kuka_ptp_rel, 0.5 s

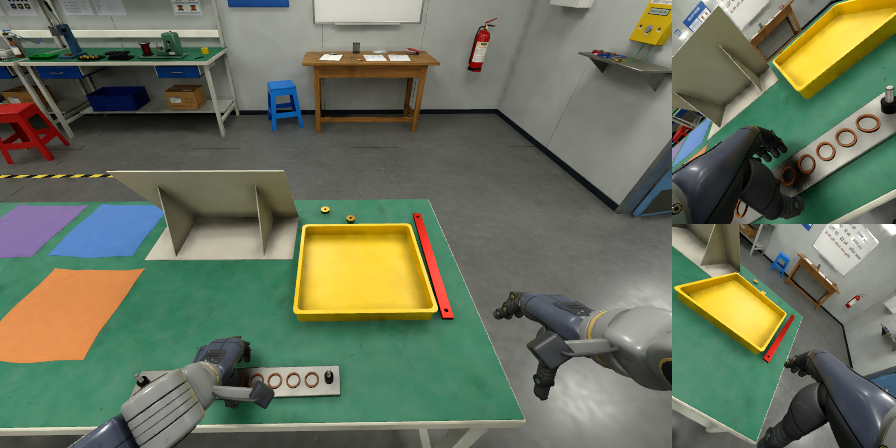R joints 88 58 -61 141 64 -102 32, 330 -275 193, 0 0 -100, 100 1 0, 96, tips 15 -12 123, 21 106 124, 4 106 125, -13 107 122, -28 104 102. L joints 89 48 -124 134 7 -77 56, 352 186 31, 2 0 -100, -100 -3 -2, 65, tips 15 -6 125, 21 -86 125, 4 -87 125, -13 -87 122, -27 -86 110. Torso joints 524. Base. Head 0 40. Camera 117 0 615, 76 0 -65, 0 -100 0

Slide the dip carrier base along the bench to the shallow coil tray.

L: PTP_REL {A1 0.93, A2 0.15, A3 -2.20, A4 -1.27, A5 -1.47, A6 2.01, A7 0.79}
L: GRIP(64.7)
